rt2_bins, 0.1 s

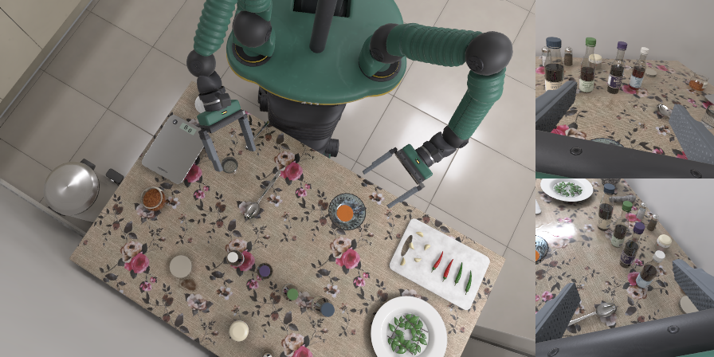R 439 -191 1126, 71 38 -59, 67 -63 40, 110. L 451 231 1020, 63 -74 -25, -76 -65 -1, 110. Base. Camera 731 -64 2224, -22 -3 -98, -13 99 0

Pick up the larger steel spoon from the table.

0 128 128 128 128 128 128 0 128 128 128 128 128 128 0 119 113 139
